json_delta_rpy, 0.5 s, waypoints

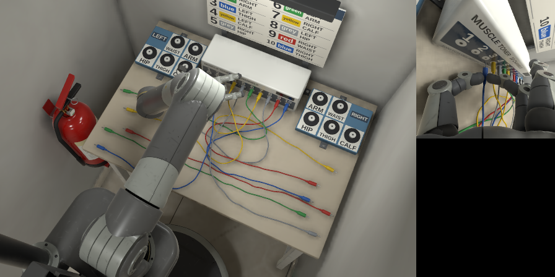R 688 112 48, 75 -46 -47, 7 -65 76, 4, tips 0 -16 159, 30 99 175, 0 11 161, -30 103 173. Base. Camera 61 -271 1470, 29 21 -93, 52 -85 -3

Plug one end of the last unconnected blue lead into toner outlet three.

{"arm": {"position": {"x": 13.1, "y": 0.5, "z": 0.5}, "rotation": {"roll": -0.1, "pitch": 1.6, "yaw": 0.0}, "grip": 0.00, "thumb": {"thumb_x": 0.0, "thumb_y": 16.0, "thumb_z": -10.5}, "index": {"index_x": 0.0, "index_y": -0.2, "index_z": 0.1}, "middle": {"middle_x": 0.0, "middle_y": -24.7, "middle_z": -17.0}, "ring": {"ring_x": 0.0, "ring_y": 5.1, "ring_z": -3.5}}}
